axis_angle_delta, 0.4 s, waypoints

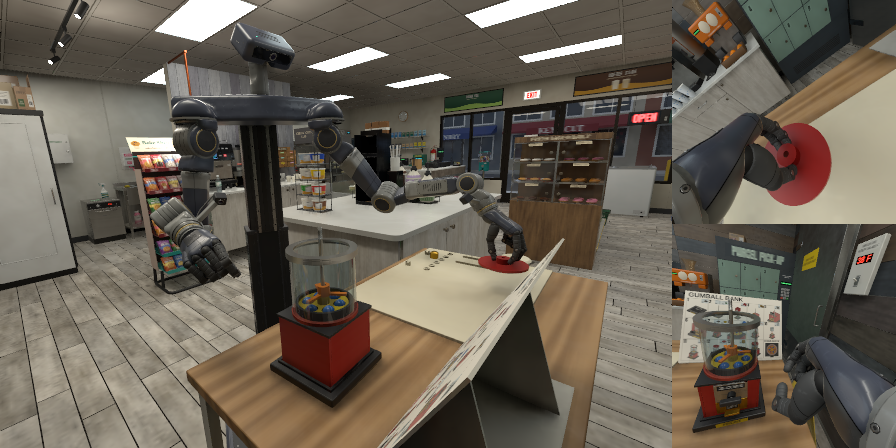R 536 -147 1086, 35 55 -76, 92 -6 38, 8, tips 17 31 106, 18 64 108, 7 43 74, -10 40 66, -21 39 59. L 518 574 1006, 4 -7 -100, -90 -43 -1, 27, tips 15 -26 124, 24 -69 125, 6 -68 125, -10 -43 56, -22 -41 51. Base. Camera 1130 -170 1314, -91 35 -22, 37 93 -4

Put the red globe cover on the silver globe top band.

right position: 0.0 0.0 0.0; gripper: 0.8; thumb: 0.1 0.0 0.0; index: 0.0 0.1 0.0; middle: 0.0 0.0 0.0; ring: 0.0 0.0 0.0; little: 0.0 0.0 0.0
left position: 2.6 -13.0 5.9; rotation: -0.34 -0.42 -0.84 1.8; gripper: 1.3; thumb: 0.1 -1.8 -0.4; index: -0.1 0.9 -0.2; middle: 0.0 0.8 -0.3; ring: 0.0 -0.1 0.0; little: 0.0 0.0 0.0
base: 0.0 0.0 0.0
